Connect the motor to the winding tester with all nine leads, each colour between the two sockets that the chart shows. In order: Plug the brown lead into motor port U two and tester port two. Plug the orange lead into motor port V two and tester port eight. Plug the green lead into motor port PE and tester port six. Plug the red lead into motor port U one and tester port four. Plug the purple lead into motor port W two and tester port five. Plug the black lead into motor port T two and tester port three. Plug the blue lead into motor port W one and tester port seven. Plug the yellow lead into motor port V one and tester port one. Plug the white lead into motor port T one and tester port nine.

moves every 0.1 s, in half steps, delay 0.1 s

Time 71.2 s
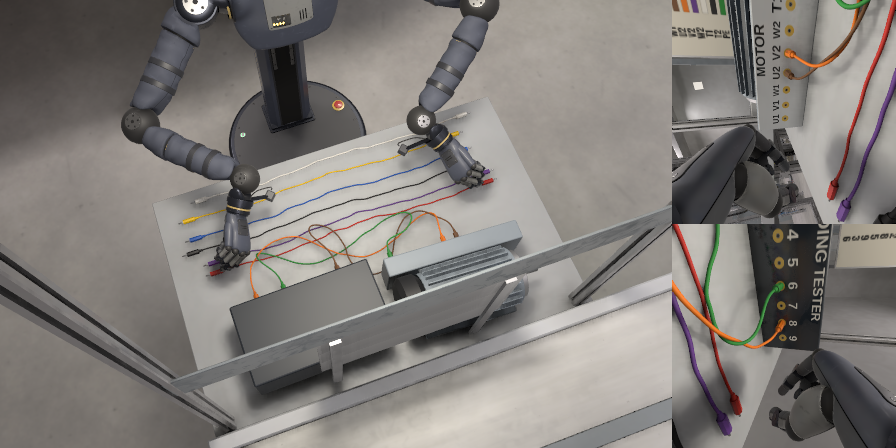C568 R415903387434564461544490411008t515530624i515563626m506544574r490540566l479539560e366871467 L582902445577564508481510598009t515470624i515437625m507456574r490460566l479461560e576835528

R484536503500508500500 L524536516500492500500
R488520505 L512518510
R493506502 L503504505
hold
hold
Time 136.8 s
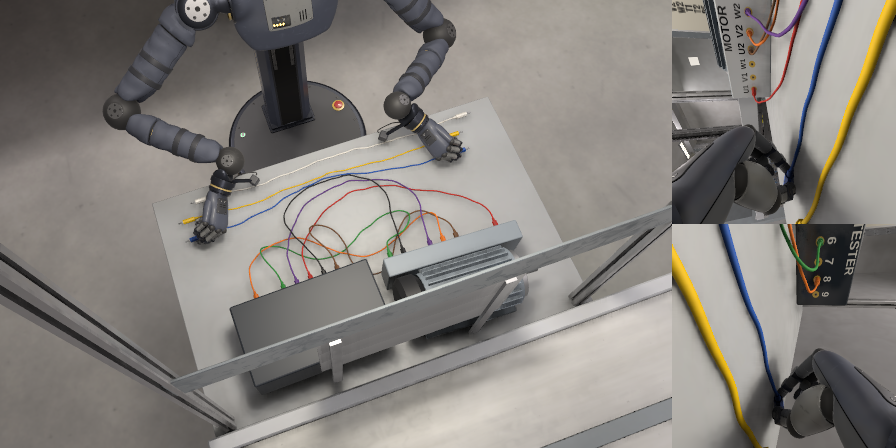C568 R397919411430564468534490407003t512533624i516558626m506544574r490540566l478539559e350877481 L571919472575564516470510595003t512466624i516441626m506456574r490460566l478461559e562902558

Rt503508498i501492497m500500498r500500498l501500499 Lt504495499i501504499r500500499
Rt504510497i502491496m500500497r500500497l501500497 Lt504491497i501508497m500500497r500500497l501500497
Rt504509497m500500497
Rt504511497i502490497m500500497r500500497 Lt504490498i502509497m500500497r500500497
R500496500m500500497r500500497l500500498 L500496500m500500497r500500497l501499497
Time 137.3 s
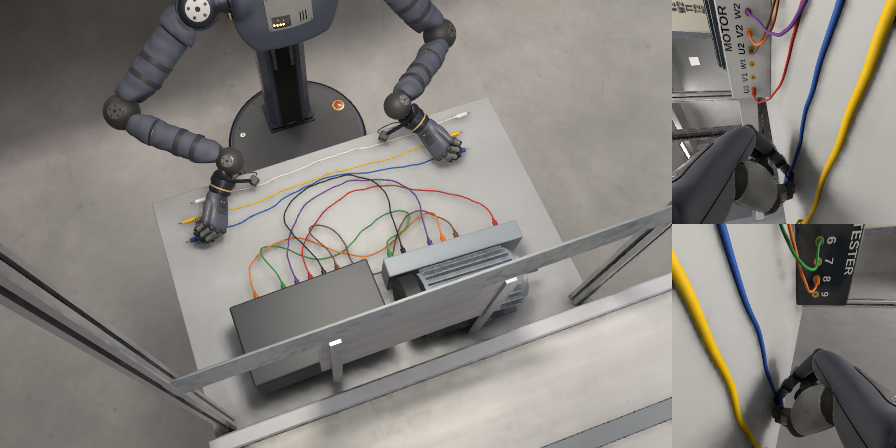C568 R397918411430564467534490407001t513534624i517557626m506544571r490540563l479540557e350877481 L571919472575564516471511595001t512465624i516442625m506456571r491460563l479461557e562902558

R500486500m500500497l500500498 L500486500m500500497
R499470497t502509498i501491497m500500497r500500497l500501498 L501470498t503493498i501508498m500500497r500500497
R500462500t501506498i500493498m500500497l500501498 L500462500t501495498i500505498m500500497r499500497l500500498
R499474502i500494498r500501499 L499474502r499499498l499499499
Rr499502500 L500490500m500500499r499498500
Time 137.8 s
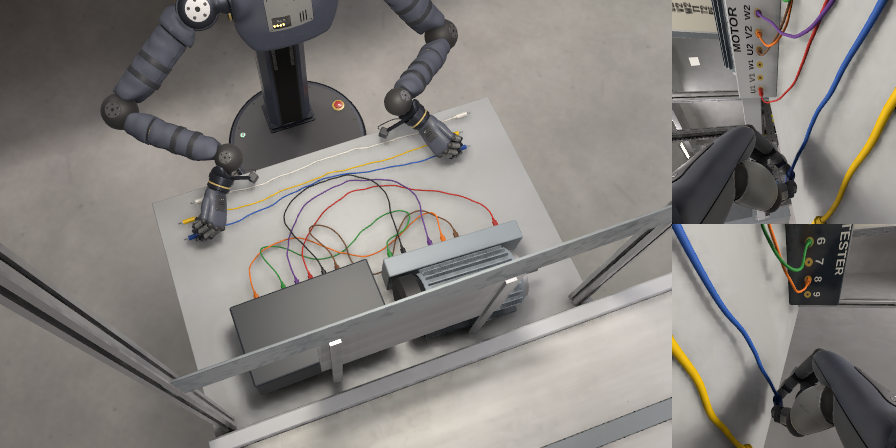C568 R397913410430564468534490407002t513534625i516557626m506544567r490540559l479541553e349876481 L571913472575564516471510595002t514466624i516442625m506456567r490460559l479460553e563901557

Rm500500501l500500501 Li500504499m500500501r500499501l500500501
R501500498
hold
Rm500500501r500500501 Lt500495499
R504490493500496500500 L502492492501504498500
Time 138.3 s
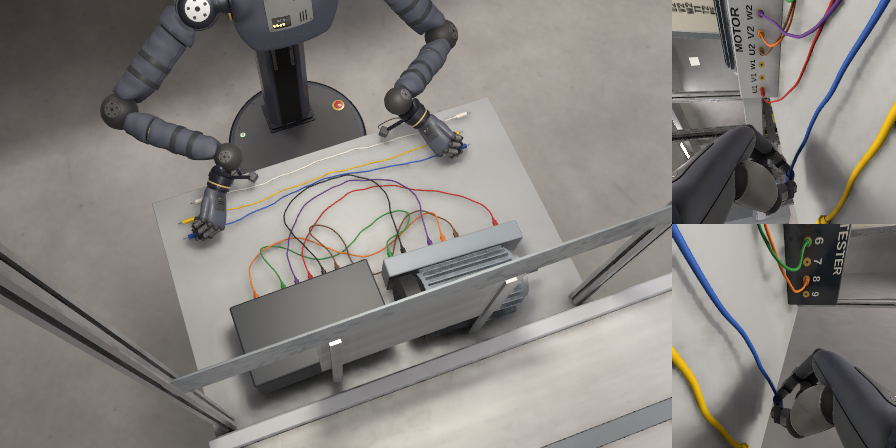C568 R397912410430564468534490406002t513534624i516557626m507544567r490542559l478541554e349875481 L571912472575564516471510595002t514465624i516441626m506456568r490459560l478460554e563901557

R511476478501490503500 L505480477503512499500
R516468469501480503500 L508470467503520499500
R518468468503470503500 L509468465504528499500
R518468468503466505500e484468499 L509470465505534497500t500494498i501507498
R519470466503464505500t500509498i501492498m500500499r500500499 L509472465505536497500t500493498m500500499r500499499
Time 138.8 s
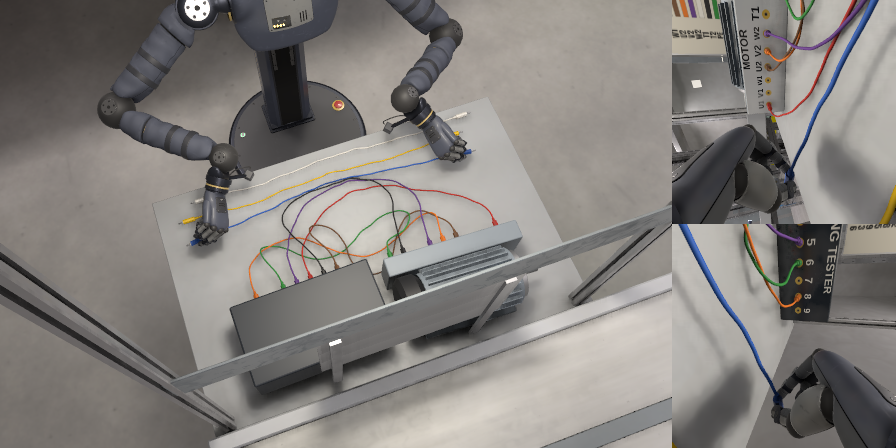C568 R401906403435563457549493413002t514534624i516557626m507544568r490542560l478541554e348872480 L572906465578563506487507599002t514465624i516442626m506456568r490459560l478460554e566898555

R520474464503464505500t500510498i501491498m500500498l501500499 L510476463504538499500t500492498i502509498m500500498l500499499
R522478463505464506500i502490497m500500497r500501498 L511480459506538500500t500491497i501509497m500500497r500499498l500499498
R525480462505462506500t501511497i502488496r500501497l500501498 L511482459507536498500t501490497i502510496r500499498
R525484462503462503500t501512496m500501498 L509484459505536497500t501489497m500499498r500499498l500499498
R527486462503464503500m500501498r500501498l500501498 L509486457504536499500m500499498r499499498
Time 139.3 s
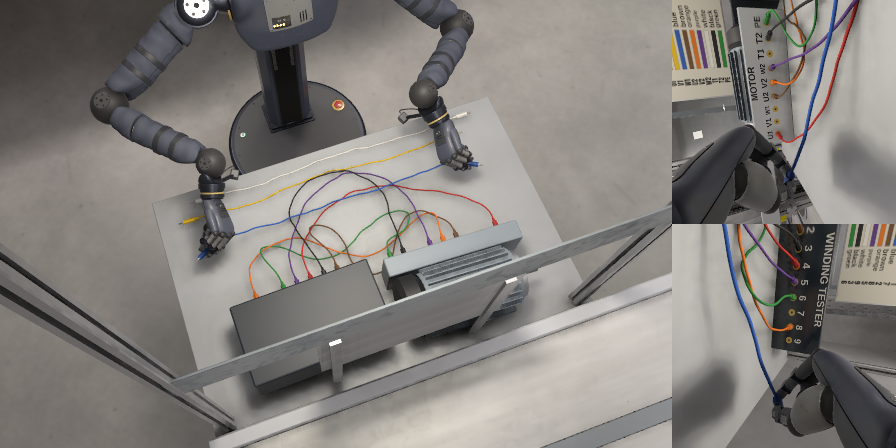C568 R408899393449561440575499434001t512534625i516556626m507544565r490542558l478541553e346866479 L575900453577561483520502598001t512465624i516443625m506456565r490458558l478459552e573890556

R528488465503464505500 L509486457504536499500
R530488465503464505500 L509490457505536497500
R532490466503464503500 L509490457507538498500
R534490467503462503500 L508490456506538500500
R536490467503462505500 L506490456504536499500
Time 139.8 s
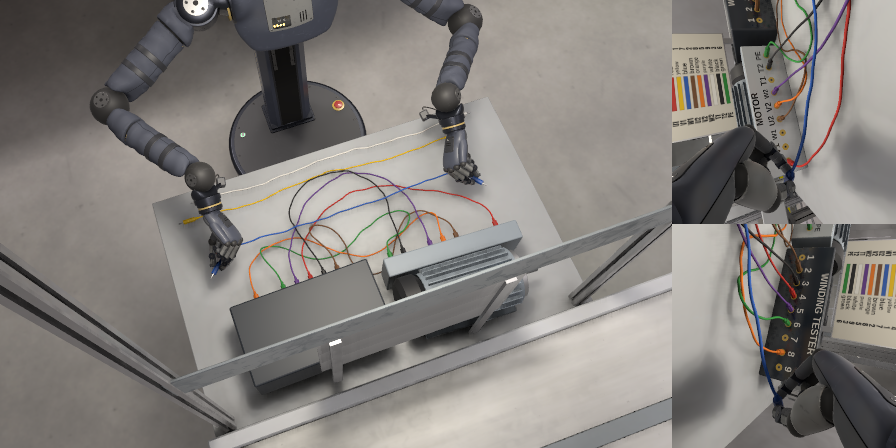C568 R416896383468562428593504462002t512534624i516556626m507545563r490543557l478542551e347862476 L577897441569562462551496586001t512465624i517443625m506455563r489457556l478458551e577882554

R538492472503464505500 L506492456504536499500
R541496477505464506500 L506492454505536497500
R545498483505464506500 L502492454505536497500
R547500490503464505500t502511497i502490496m500500499r500500499 L495496455506536500500
R547506498503464505500t502510498 L490502457506538500500
